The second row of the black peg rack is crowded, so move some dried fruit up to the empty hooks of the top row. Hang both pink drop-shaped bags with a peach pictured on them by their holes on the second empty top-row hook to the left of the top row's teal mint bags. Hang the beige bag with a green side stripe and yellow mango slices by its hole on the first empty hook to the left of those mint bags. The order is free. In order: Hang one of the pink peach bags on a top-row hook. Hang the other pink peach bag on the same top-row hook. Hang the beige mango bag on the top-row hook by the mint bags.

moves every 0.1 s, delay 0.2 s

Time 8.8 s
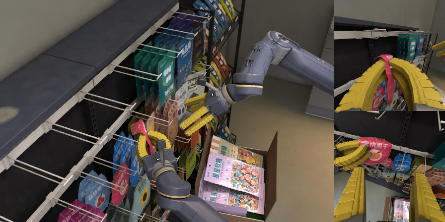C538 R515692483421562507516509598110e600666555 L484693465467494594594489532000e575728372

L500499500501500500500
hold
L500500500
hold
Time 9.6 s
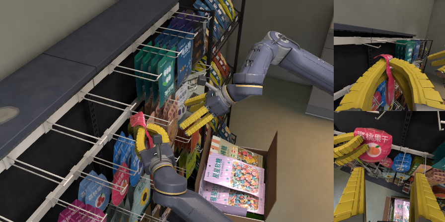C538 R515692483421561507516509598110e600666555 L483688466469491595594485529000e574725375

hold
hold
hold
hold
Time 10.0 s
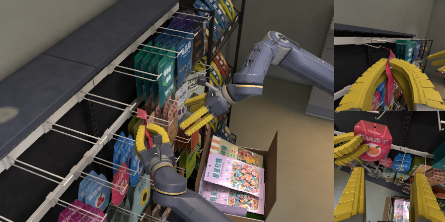C538 R515692483421561507516509598110e600666555 L483688466469491595594485529000e574725375

hold
hold
hold
hold
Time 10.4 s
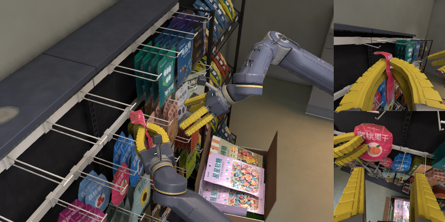C538 R515692483421561507516509598110e600666555 L483688466469491595594485529000e574725375

hold
hold
hold
hold
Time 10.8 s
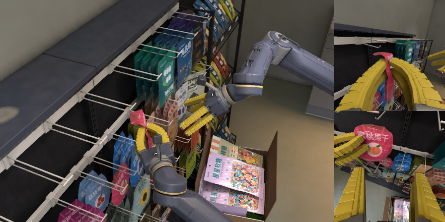C538 R515692483421561507516509598110e600666555 L483688466469491595594485529000e574725375

hold
hold
hold
hold
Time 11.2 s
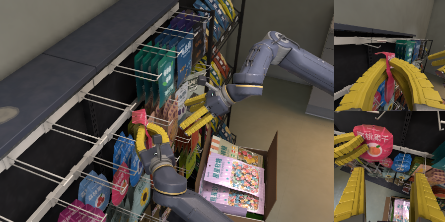C538 R515692483421561507516509598110e600666555 L483688466469491595594485529000e574725375

hold
hold
hold
hold
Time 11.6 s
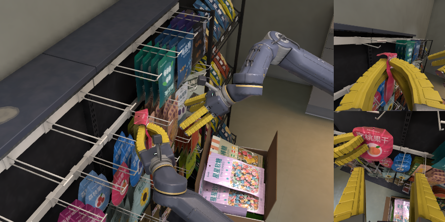C538 R515692483421561507516509598110e600666555 L483688466469491595594485529000e574725375

hold
hold
hold
hold
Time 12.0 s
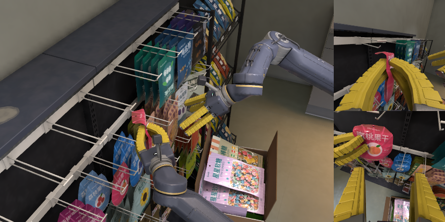C538 R515692483421561507516509598110e600666555 L483688466469491595594485529000e574725375

hold
hold
hold
hold
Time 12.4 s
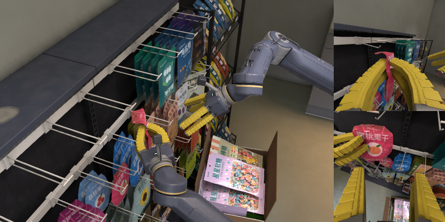C538 R515692483421561507516509598110e600666555 L483688466469491595594485529000e574725375

hold
hold
hold
hold
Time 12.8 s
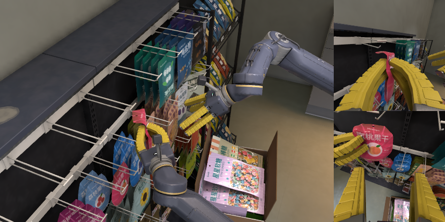C538 R515692483421561507516509598110e600666555 L483688466469491595594485529000e574725375

hold
hold
hold
hold
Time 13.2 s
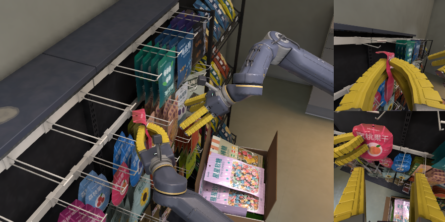C538 R515692483421561507516509598110e600666555 L483688466469491595594485529000e574725375

hold
hold
hold
hold
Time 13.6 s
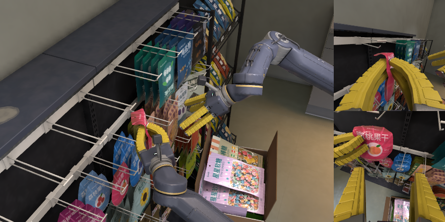C538 R515692483421561507516509598110e600666555 L483688466469491595594485529000e574725375

hold
hold
hold
hold
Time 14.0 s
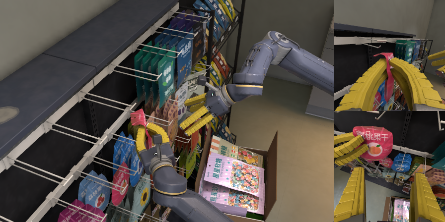C538 R515692483421561507516509598110e600666555 L483688466469491595594485529000e574725375

hold
hold
hold
hold
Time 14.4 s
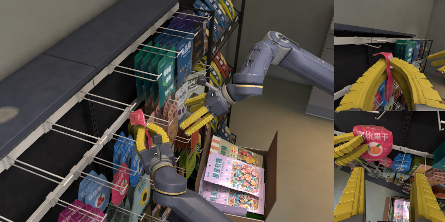C538 R515692483421561507516509598110e600666555 L483688466469491595594485529000e574725375

hold
hold
hold
hold
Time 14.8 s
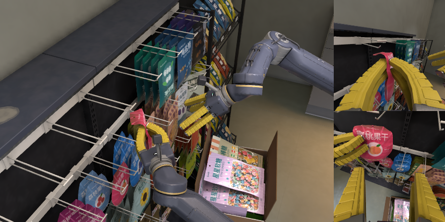C538 R515692483421561507516509598110e600666555 L483688466469491595594485529000e574725375

hold
hold
hold
hold
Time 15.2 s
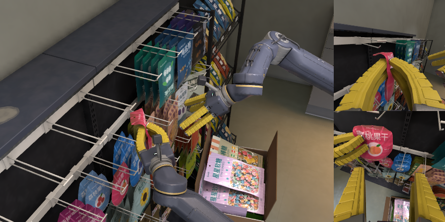C538 R515692483421561507516509598110e600666555 L483688466469491595594485529000e574725375

hold
hold
hold
L500501499496499511500
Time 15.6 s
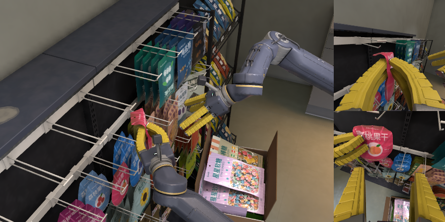C538 R515692483421561507516509598110e600666555 L483688466469491595594485529000e574725375

L500503497493498522500
L499504497491497527500
L499503497491497527500
L500503497491498527500
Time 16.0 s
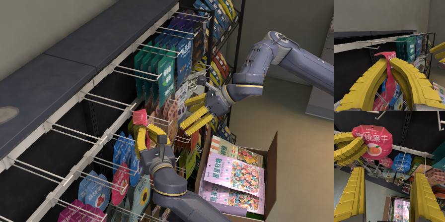C538 R515692483421561507516509598110e600666555 L483689465469491595595506531000e574726375

L500503496491498527500
L499504496491498527500
L499503496491497527500
L499503497491497527500
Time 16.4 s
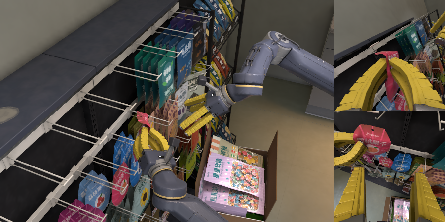C538 R515692483421561507516509598110e600666555 L483690464469491595583545531000e574729376

L499503497491497527500
L499503497491498527500
L499503496491498527500
L500503496491498528500
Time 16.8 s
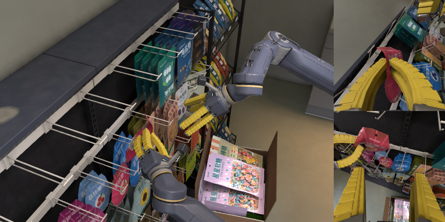C538 R515692483421561507516509598110e600666555 L483691462469491595558577526000e574731376

L500503497491497528500
L499503497491497527500
L499503497491497527500
L500504497491498527500
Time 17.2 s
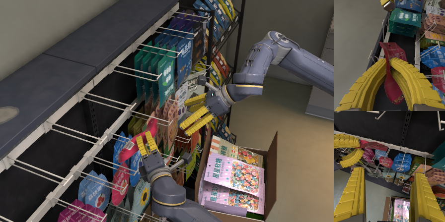C538 R515692483421561507516509598110e600666555 L482692461469491595522596517000e574733377

L500503497491498525500
L499502498494499516500
L500501499498499507500
L500500500
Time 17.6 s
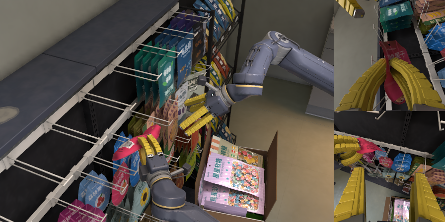C538 R515692483421561507516509598110e600666555 L482694459469491595486599505000e574735377

L500499500500500500500
hold
L500500500
hold
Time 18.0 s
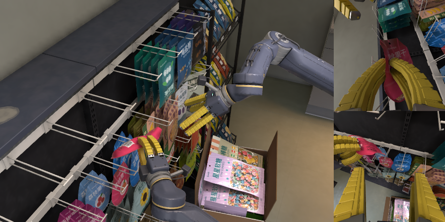C538 R515692483421561507516509598110e600666555 L482694459469491595484599504000e574735377

hold
hold
hold
hold
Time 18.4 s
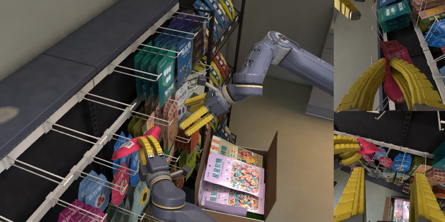C538 R515692483421561507516509598110e600666555 L482694459469491595484599504000e574735377

hold
hold
hold
hold
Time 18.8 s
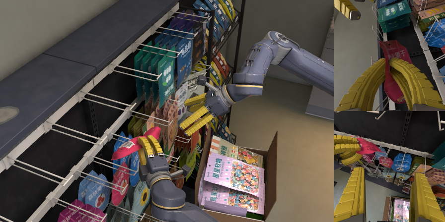C538 R515692483421561507516509598110e600666555 L482694459469491595484599504000e574735377

hold
hold
hold
hold
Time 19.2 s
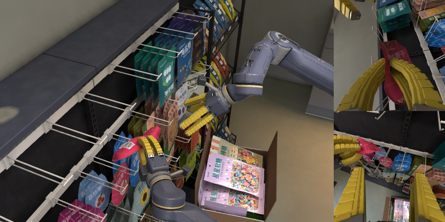C538 R515692483421561507516509598110e600666555 L482694459469491595484599504000e574735377

hold
hold
hold
hold
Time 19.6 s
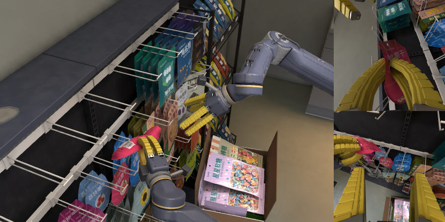C538 R515692483421561507516509598110e600666555 L482694459469491595484599504000e574735377

hold
hold
hold
hold
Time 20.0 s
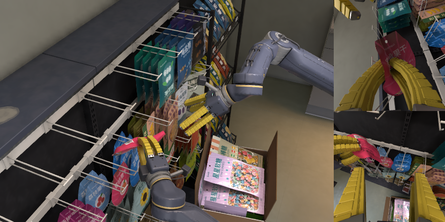C538 R515692483421561507516509598110e600666555 L482694459469491595484599504000e574735377

hold
hold
hold
hold
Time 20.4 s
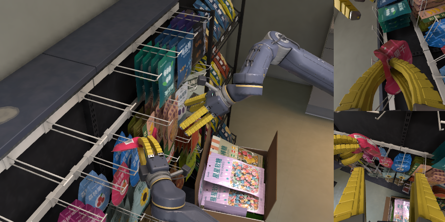C538 R515692483421561507516509598110e600666555 L482694459469491595484599504000e574735377

hold
hold
hold
hold
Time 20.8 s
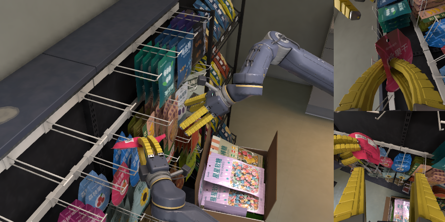C538 R515692483421561507516509598110e600666555 L482694459469491595484599504000e574735377

L500499502504501489500
L499499504508502478500
L499499506509503472500
L498499506509503472500
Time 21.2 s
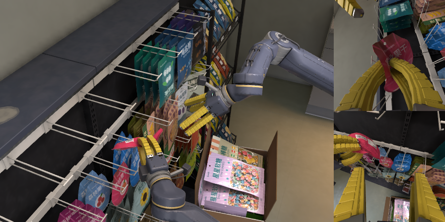C538 R515692483421561507516509598110e600666555 L482694460469491595494600508000e574735377

L499497505510502472500
L499498505510502472500
L499499505509502472500
L498499505509503473500
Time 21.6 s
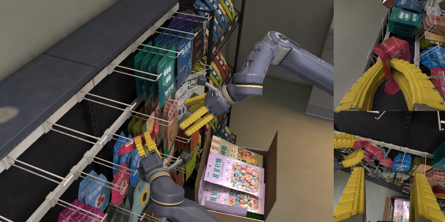C538 R515692483421561507516509598110e600666555 L481693462469491595534592520000e574733378

L499499505509502474500
L499499505508502476500
L499498505508502478500
L499498505507502479500
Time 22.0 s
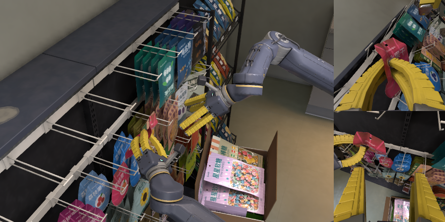C538 R515692483421561507516509598110e600666555 L481693464469491595567569528000e573731379

L498499505507502480500
L498499504506502482500e499493500
L499499504506501483500
L499498504505501484500
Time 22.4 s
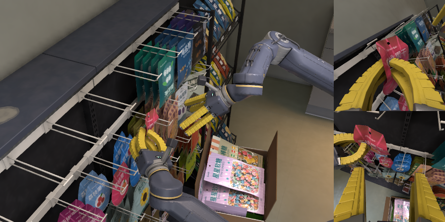C538 R515692483421561507516509598110e600666555 L480692466469491595585543531000e573730380

L499499504505502485500
L499499504505502486500
L500500503503501491500
L500500501501500496500
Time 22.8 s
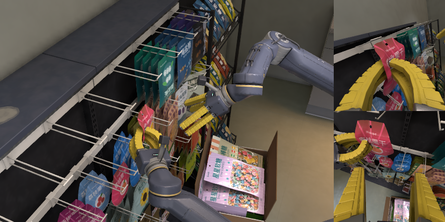C538 R515692483421561507516509598110e600666555 L480692468470491595593520532000e572727380

hold
hold
hold
hold
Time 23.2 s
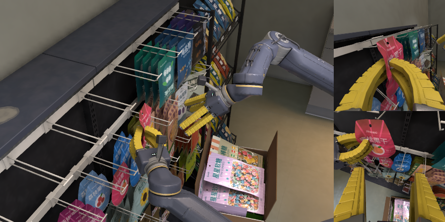C538 R515692483421561507516509598110e600666555 L480692468469491595594514532000e572727380

hold
hold
hold
hold
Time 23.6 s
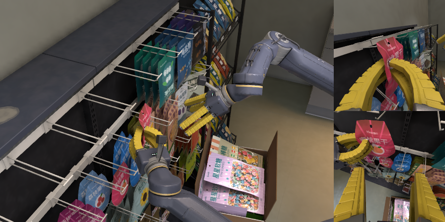C538 R515692483421561507516509598110e600666555 L480692468469491595594514532000e572727380

hold
hold
hold
hold
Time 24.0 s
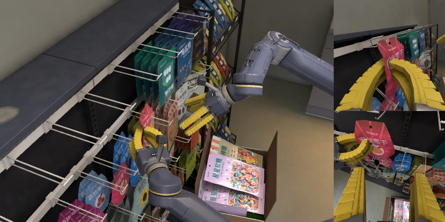C538 R515692483421561507516509598110e600666555 L480692468469491595594514532000e572727380

hold
L497499505
L493498509
L490499510
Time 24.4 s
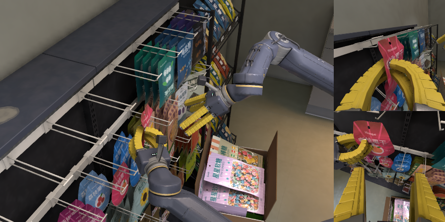C538 R515692483421561507516509598110e600666555 L480692468469491595594514532000e572727380

L488499506
L487500502
L488500502
L492500501
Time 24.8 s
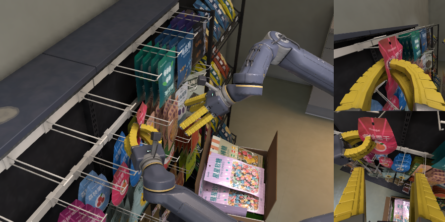C538 R515692483421561507516509598110e600666555 L475691472470491595594514531000e570725386

L497499501
hold
hold
hold
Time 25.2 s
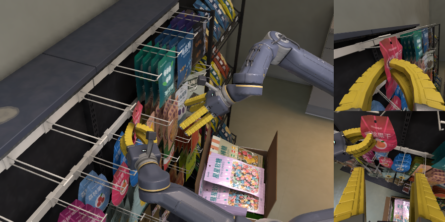C538 R515692483421561507516509598110e600666555 L473691472469491595594514532000e569722391

hold
hold
hold
hold
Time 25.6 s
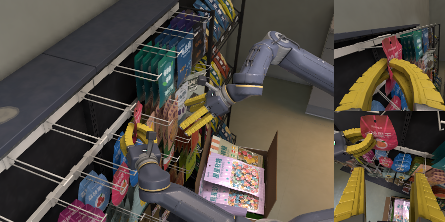C538 R515692483421561507516509598110e600666555 L473692472469491595594514532000e569722390

hold
hold
hold
hold
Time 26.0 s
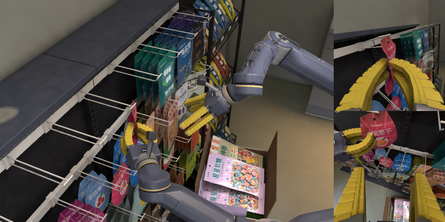C538 R515692483421561507516509598110e600666555 L473692472469491595594514532000e569722390

hold
hold
hold
hold
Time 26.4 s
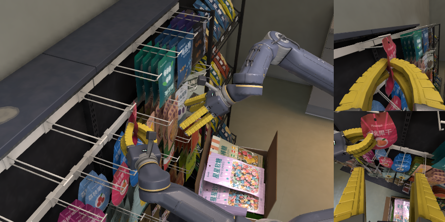C538 R515692483421561507516509598110e600666555 L473692472469491595594514532000e569722390

hold
hold
hold
hold
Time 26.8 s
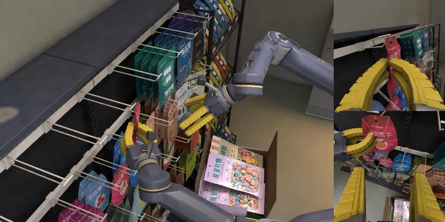C538 R515692483421561507516509598110e600666555 L473692472469491595594514532000e569722390

hold
hold
hold
hold
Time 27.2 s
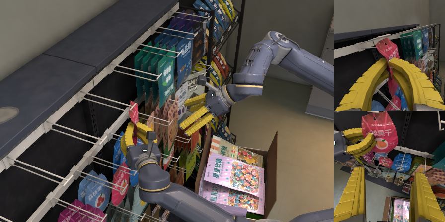C538 R515692483421561507516509598110e600666555 L473692472469491595594514532000e569722390

hold
hold
hold
hold
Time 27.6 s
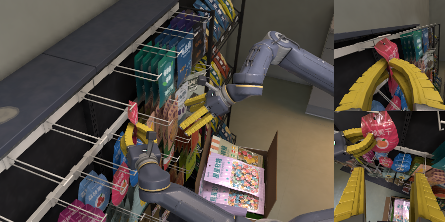C538 R515692483421561507516509598110e600666555 L473692472469491595594514532000e569722390

hold
hold
hold
hold
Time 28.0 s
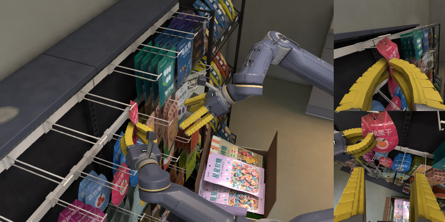C538 R515692483421561507516509598110e600666555 L473692472469491595594514532000e569722390

hold
hold
hold
hold
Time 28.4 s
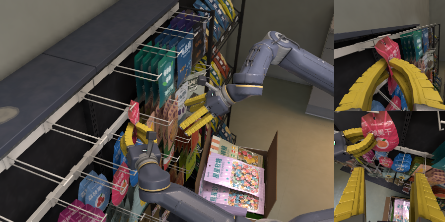C538 R515692483421561507516509598110e600666555 L473692472469491595594514532000e569722390

hold
hold
hold
hold
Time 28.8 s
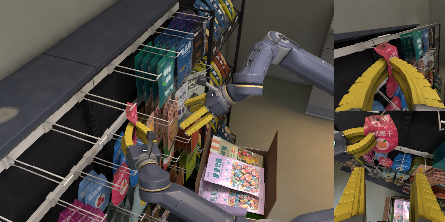C538 R515692483421561507516509598110e600666555 L473692472469491595594514532000e569722390

hold
hold
hold
hold
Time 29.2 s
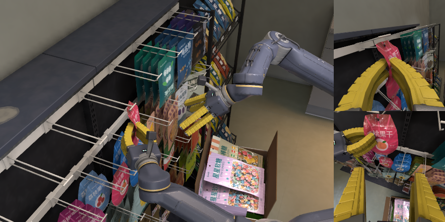C538 R515692483421561507516509598110e600666555 L473692472469491595594514532000e569722390

hold
hold
hold
hold
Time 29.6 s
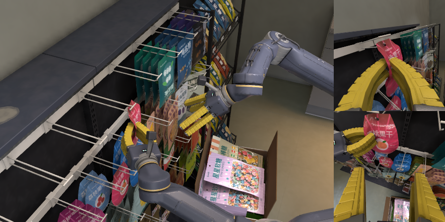C538 R515692483421561507516509598110e600666555 L473692472469491595594514532000e569722390

hold
hold
hold
hold
